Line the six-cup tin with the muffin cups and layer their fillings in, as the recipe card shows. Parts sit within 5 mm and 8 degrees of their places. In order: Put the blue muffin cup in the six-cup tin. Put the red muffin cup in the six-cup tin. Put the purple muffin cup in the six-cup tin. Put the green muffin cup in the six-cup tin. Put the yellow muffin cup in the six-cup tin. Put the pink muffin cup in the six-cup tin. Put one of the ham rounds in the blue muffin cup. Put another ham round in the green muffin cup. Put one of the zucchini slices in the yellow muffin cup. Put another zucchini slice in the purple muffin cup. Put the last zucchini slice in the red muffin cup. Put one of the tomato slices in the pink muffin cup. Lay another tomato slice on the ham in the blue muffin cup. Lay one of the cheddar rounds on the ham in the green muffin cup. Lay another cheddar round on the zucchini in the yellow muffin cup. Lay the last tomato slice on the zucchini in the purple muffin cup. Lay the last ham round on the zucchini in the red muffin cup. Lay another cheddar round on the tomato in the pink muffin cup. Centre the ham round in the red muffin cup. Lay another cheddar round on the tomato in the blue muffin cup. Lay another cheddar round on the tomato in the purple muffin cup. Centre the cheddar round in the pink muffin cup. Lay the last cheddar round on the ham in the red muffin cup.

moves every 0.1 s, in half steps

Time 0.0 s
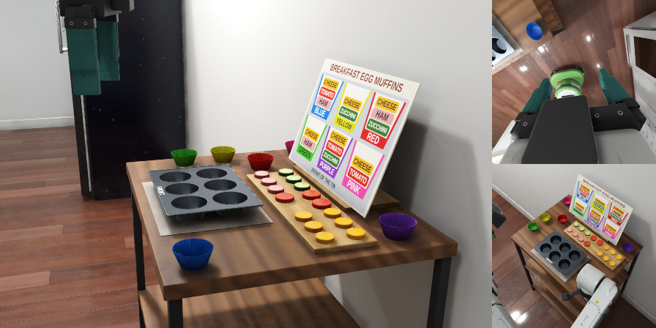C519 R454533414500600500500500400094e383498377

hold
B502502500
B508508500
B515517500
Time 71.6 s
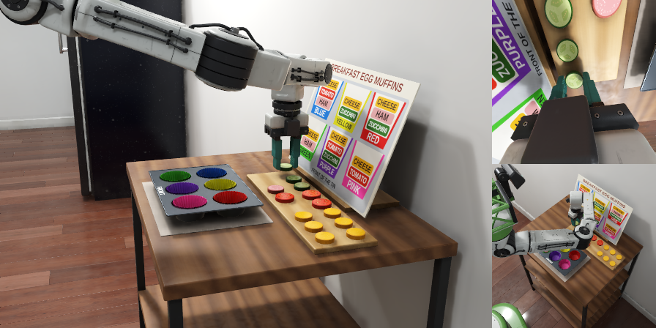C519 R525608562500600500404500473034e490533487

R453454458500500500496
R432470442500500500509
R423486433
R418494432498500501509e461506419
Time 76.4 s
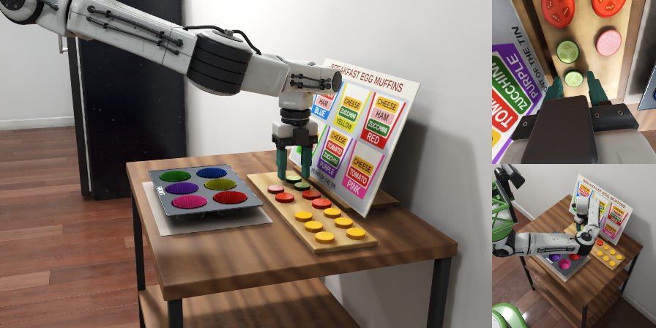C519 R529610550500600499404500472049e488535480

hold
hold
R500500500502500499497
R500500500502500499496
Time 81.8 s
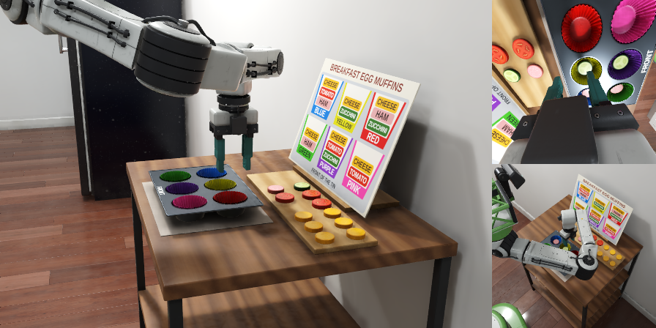C519 R496598529499600500404499472048e472529450

R602500522
R603500520
R603500520
R596504519
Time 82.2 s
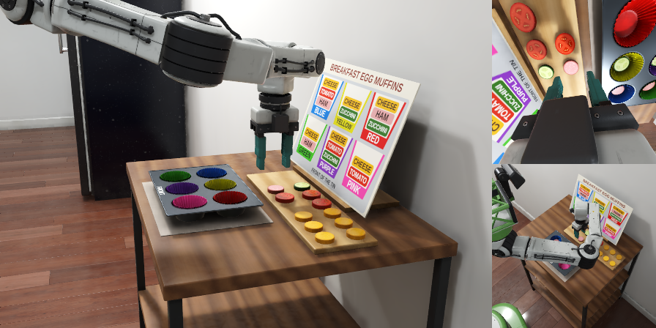C519 R518598534499600500404499472048e480528460

R587510520
R568516514
R549522509
R528522505
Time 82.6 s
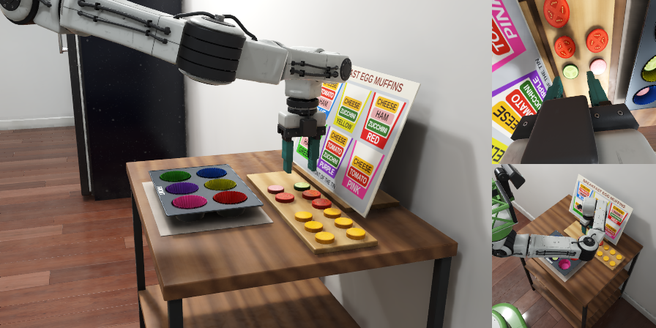C519 R531602537499600500404499473048e485528469

R514518504
R503510501
hold
hold
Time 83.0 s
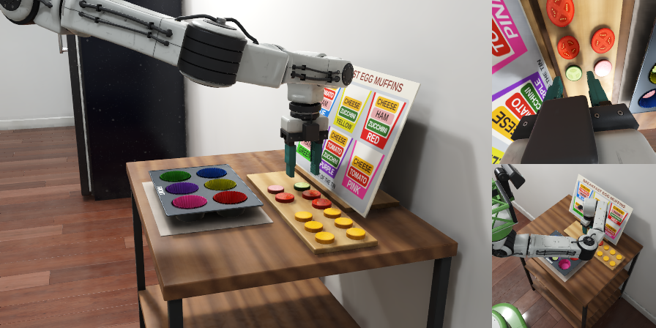C519 R532604537500600500404500472048e486529470

hold
R500510500
R501520502
R499528503
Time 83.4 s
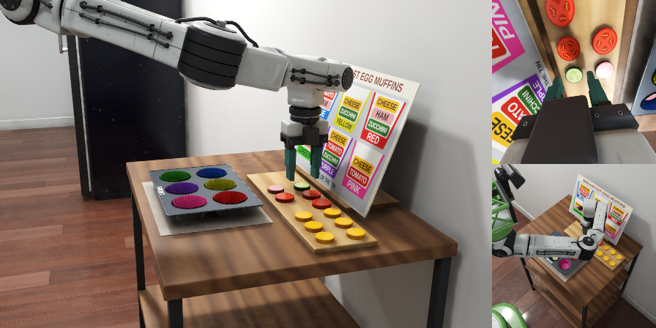C519 R532606537500600500404500472048e485530471

R499530503
R500524500
R500514500
R500506500
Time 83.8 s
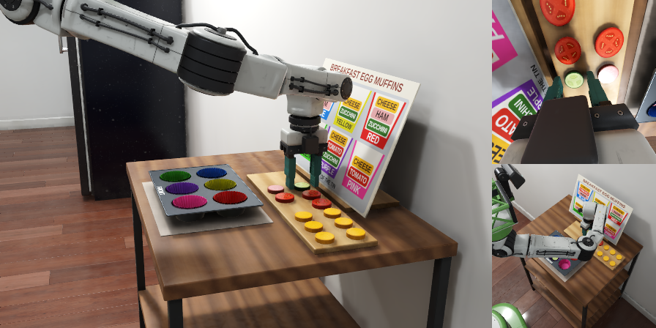C519 R532611537500600500404500472048e485533472

hold
hold
R499498498500500500497
R499498498500500500496
R500500500
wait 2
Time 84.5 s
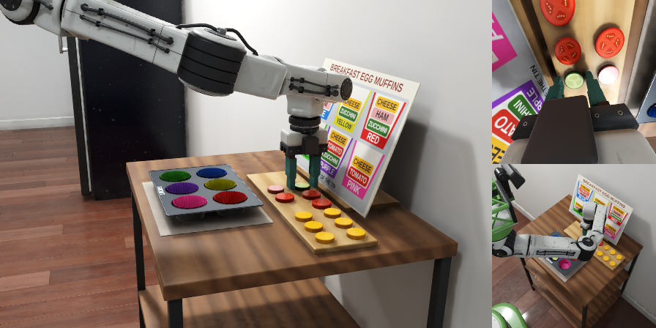C519 R532611537500600500404500472044e485533472

R500498500500500500497
hold
R500498500499500498497
hold
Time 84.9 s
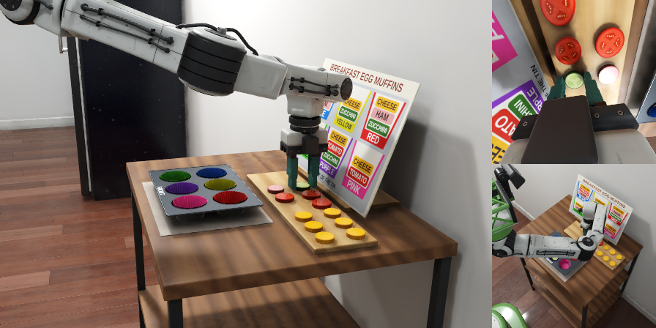C519 R532611537500600500404500472038e485533472

R498500501500500500497
hold
hold
R499500498500500500497
hold
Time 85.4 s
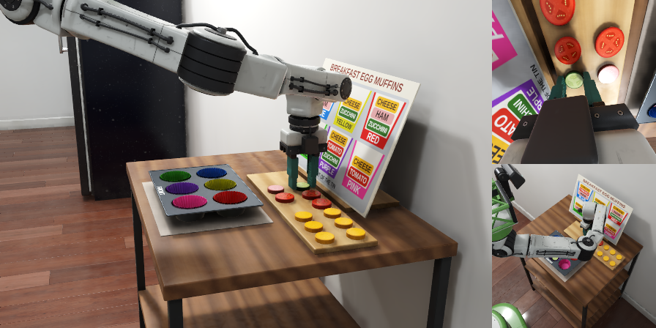C519 R532611537500600500404500472035e485533472

R500498500500500500496
R500488500500500500509e499502498
R497476499
R488460491500500500497
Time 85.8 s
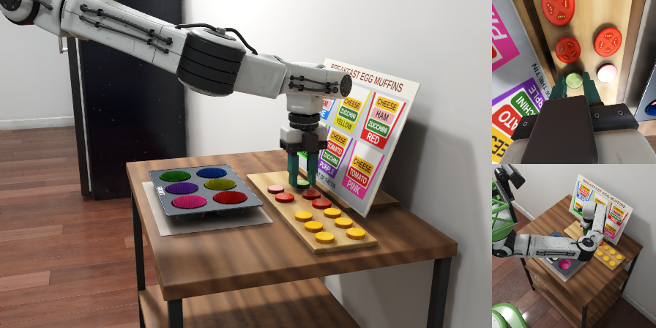C519 R532609537500600500404500472034e485533471

R474448483500500500496
R451452466500500500509
R428468451
R419484443
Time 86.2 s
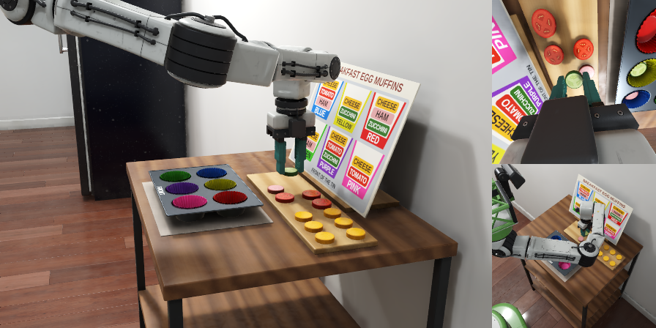C519 R522600530501600500404501472034e480528460

R415494440
R414500441
R414502441e436504433
R420506444e436508440
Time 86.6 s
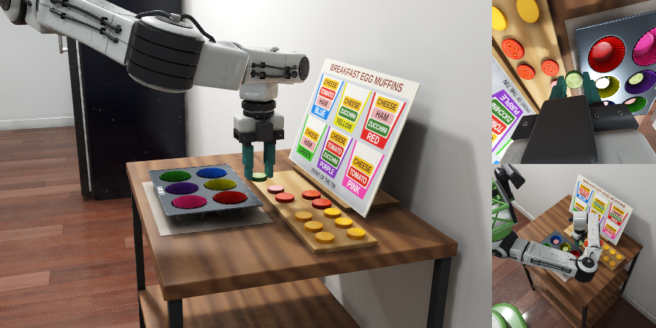C519 R505599518501600500404501472034e468527445

R428510451
R445518464
R463526475
R481526488
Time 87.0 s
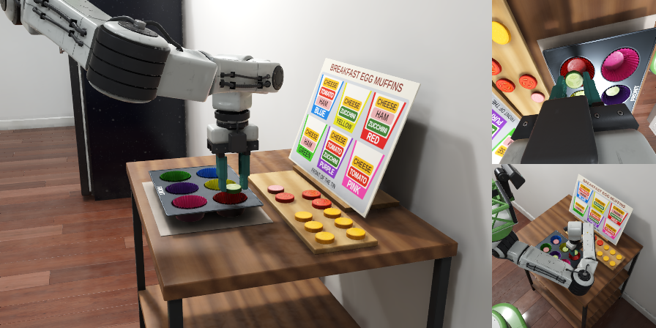C519 R493602510501600500404501472034e458529436

R493518495
R497510499
hold
hold
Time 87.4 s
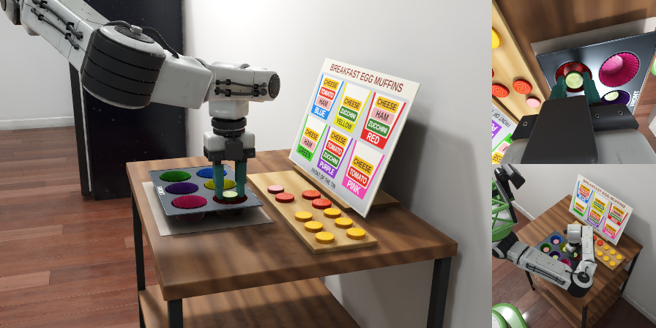C519 R492606509500600500404500472034e457530436

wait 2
R501498502500500500518
hold
R500500500
hold
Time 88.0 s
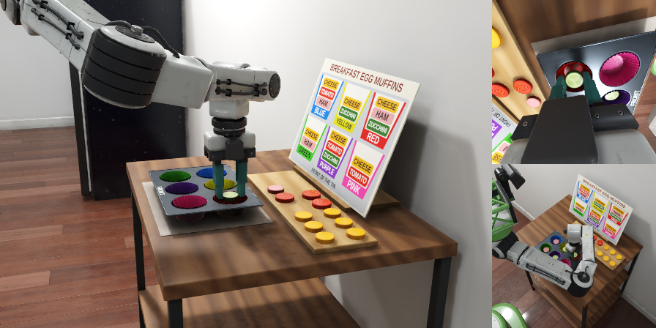C519 R492606509500600500404500472035e457530436

hold
hold
R500496500
R502486499
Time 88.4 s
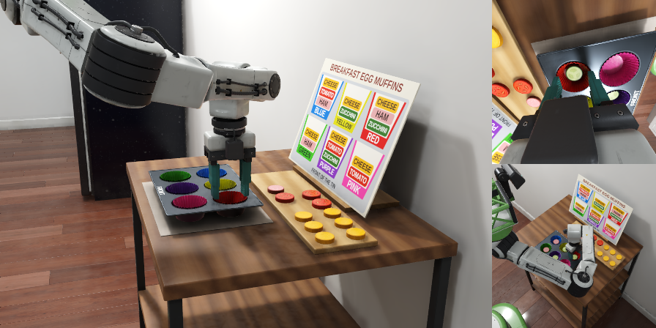C519 R492606509500600500404500472052e457530436

R509476500
R535468501
R566468504
R592476503e540490530
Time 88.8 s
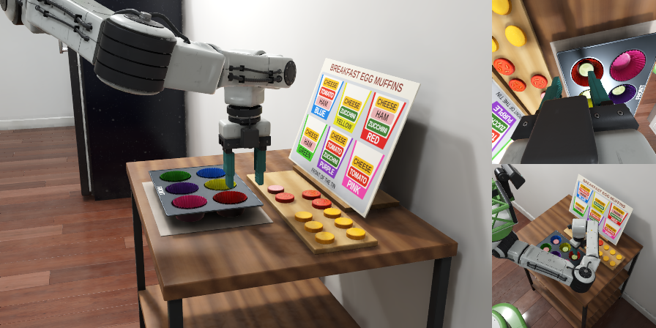C519 R502599509500600500404500472052e461526438

R603488503
R609496505
R610498504
R606502504
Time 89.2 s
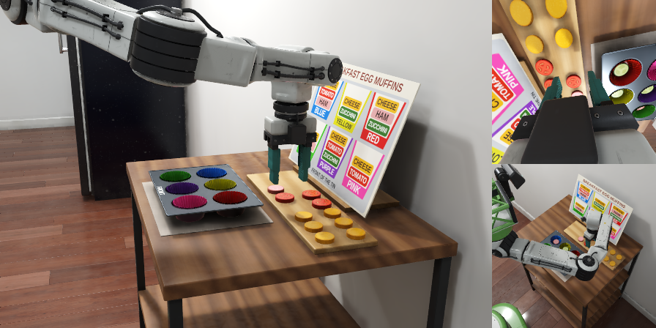C519 R522598510500600500404500472052e471525447

R596508503
R578516504
R558522501
R532524500
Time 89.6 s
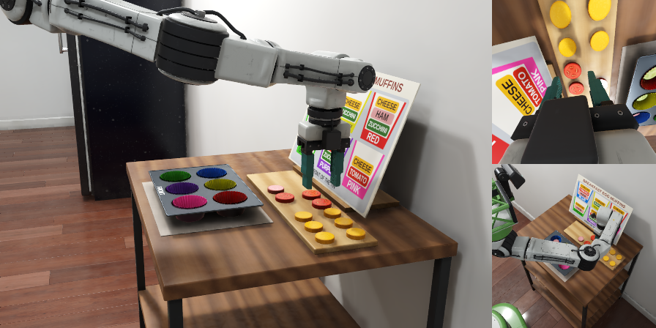C519 R539601511500600500404500472052e479526457

R513520499
R504510500
hold
R500500500
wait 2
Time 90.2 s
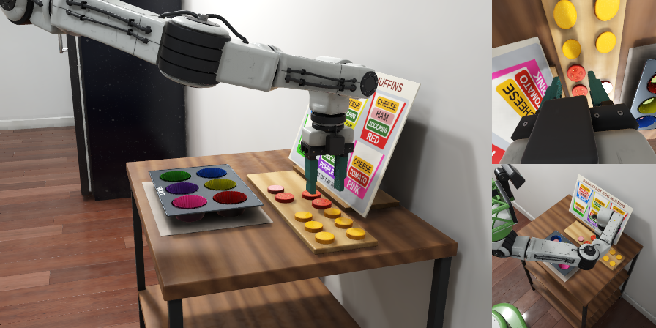C519 R541604511500600500404500472052e479527459

R496510500
R492522502
R494530501
R496530500
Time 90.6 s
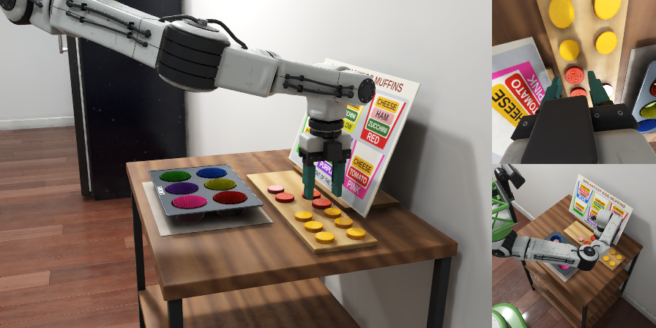C519 R540608511500600500404500472052e479529459

R497524499
R498516501
R500508500
hold
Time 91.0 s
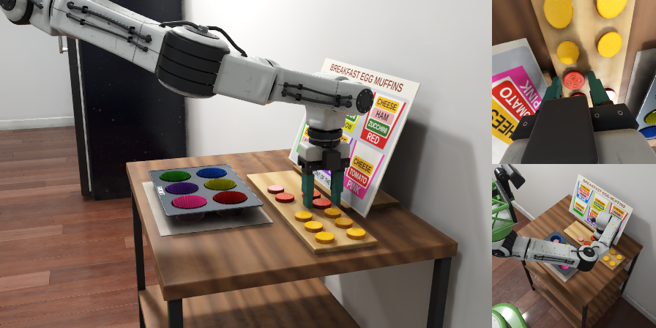C519 R539612511500600500404500472052e479532459

hold
R500498500500502500486
hold
R500498500500500500500
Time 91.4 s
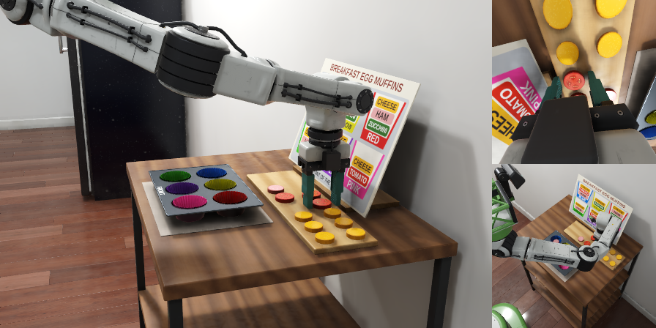C519 R540612511500600500404500473052e479532459

hold
hold
hold
R500498500
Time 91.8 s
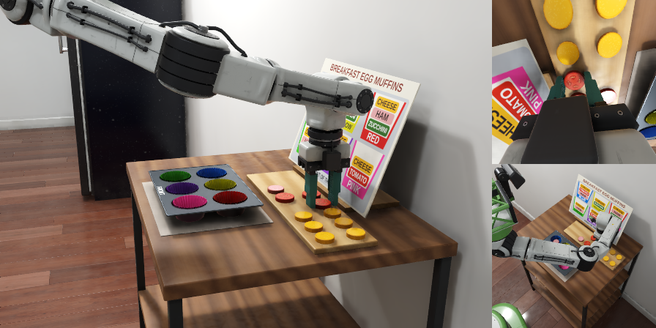C519 R540612511500600500404500473039e479531459

R500486500
R496472500
R480454497e490484478
R459444496
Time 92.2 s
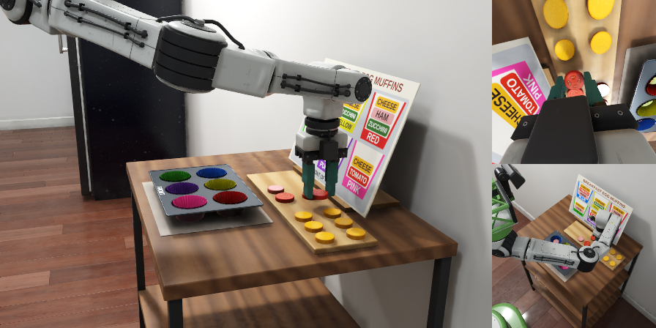C519 R537605511500600500404500473038e478529457

R429452492
R404470488
R389488487
R387496488
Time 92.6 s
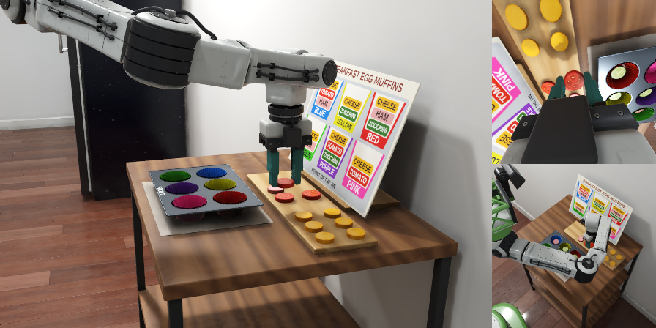C519 R520599509501600500404501473038e469526445

R386500489
R386500486e441506453
R386500486e438510455
R387502488
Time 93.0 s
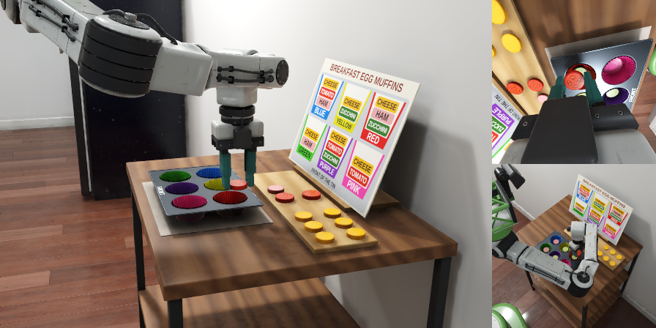C519 R496599506501600500404501473038e456526434

R391504491
R400508490
R421518490
R443526493
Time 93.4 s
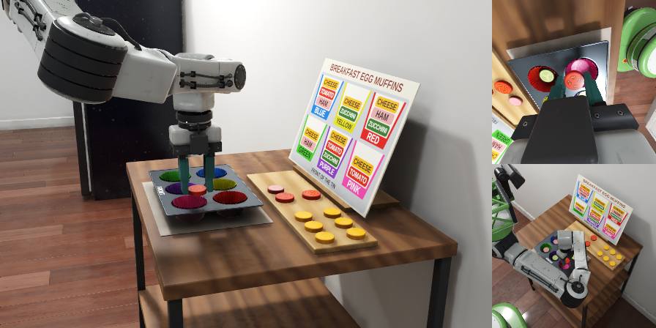C519 R474602503501600500404501473038e445527428

R469526497e479520496
R488522500
hold
hold
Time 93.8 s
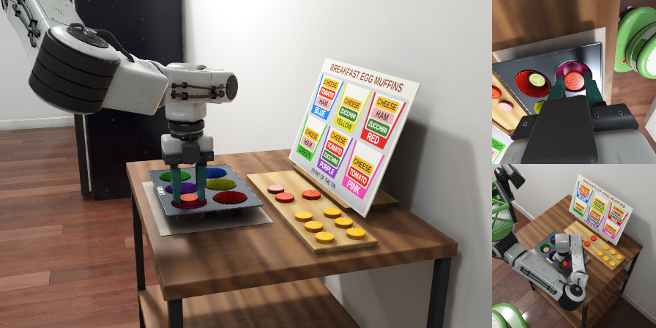C519 R471606503500600500404500473038e443530428

R500500500
hold
hold
R500498500500500500514
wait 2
R500500500
hold
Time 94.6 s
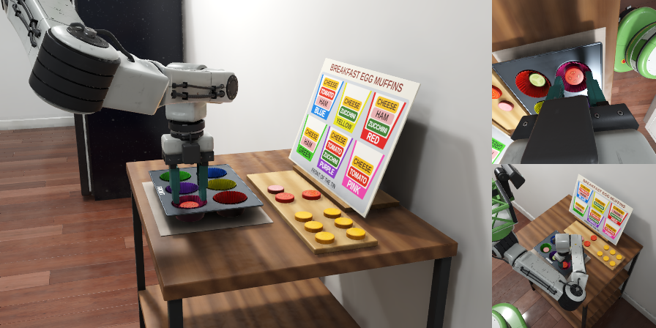C519 R471606503500600500404500473048e443530428

hold
hold
hold
R500494500
R503482501
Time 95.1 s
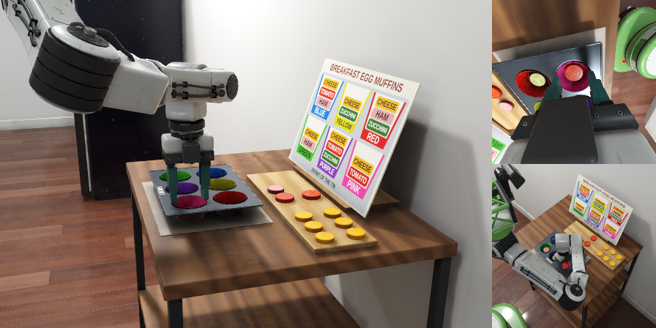C519 R471605503500600500404500473052e443530427

R517472506
R543466515
R570470522
R589480527e561498534
